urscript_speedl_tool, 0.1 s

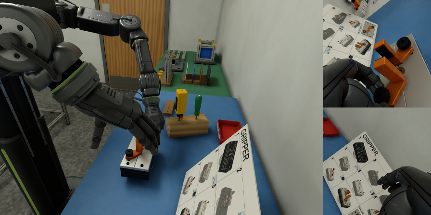R -59 222 248, 0 100 0, 100 0 10, 81, tips 13 -10 103, 18 89 104, 3 90 105, -11 90 102, -24 88 86. L -27 458 554, 0 100 1, -27 -1 96, 20, tips 12 -25 104, 20 -58 105, 5 -57 105, -9 -34 50, -17 -34 45. Base. Camera 570, 1 51 86, 100 -3 0

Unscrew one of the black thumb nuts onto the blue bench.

speedl(in_tool([0.000, 0.000, 0.000, 0.00, 0.00, 0.00]), a=5) # right
rq_move(0) # right
set_thumb([0.000, 0.000, 0.000]) # right
set_index([0.000, 0.000, 0.000]) # right
set_middle([0.000, 0.000, 0.000]) # right
set_ring([0.000, 0.000, 0.000]) # right
set_little([0.000, 0.000, 0.000]) # right
speedl(in_tool([0.003, -0.003, 0.000, 0.03, 0.02, -1.02]), a=5) # left
rq_move(238) # left
set_thumb([0.000, 0.000, 0.000]) # left
set_index([0.000, 0.000, 0.000]) # left
set_middle([0.000, 0.000, 0.000]) # left
set_ring([0.006, -0.005, -0.013]) # left
set_little([0.000, 0.000, 0.000]) # left
set_base([0.000, 0.000, 0.00])
